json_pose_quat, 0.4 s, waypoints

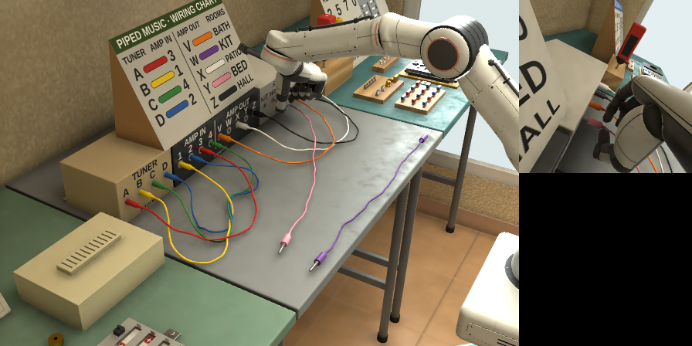R 799 -248 45, 21 -14 -97, -2 -99 14, 4, tips 25 48 155, 27 85 157, 9 62 102, -14 58 88, -30 56 81. Base. Camera 29 1136 800, 45 -72 -52, -85 -53 0
{"arm": {"position": [0.799, -0.248, 0.045], "rotation": [0.069, 0.992, -0.002, 0.105], "gripper": 0.004, "thumb": [0.025, 0.048, 0.155], "index": [0.027, 0.085, 0.157], "middle": [0.009, 0.062, 0.102], "ring": [-0.014, 0.058, 0.088], "little": [-0.030, 0.056, 0.081]}, "base": [0.000, 0.000, 0.000]}

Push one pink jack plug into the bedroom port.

{"arm": {"position": [0.791, -0.247, 0.043], "rotation": [0.002, 0.996, 0.002, 0.094], "gripper": 0.000, "thumb": [0.024, 0.056, 0.155], "index": [0.026, 0.076, 0.157], "middle": [0.009, 0.062, 0.105], "ring": [-0.014, 0.058, 0.093], "little": [-0.029, 0.055, 0.084]}}
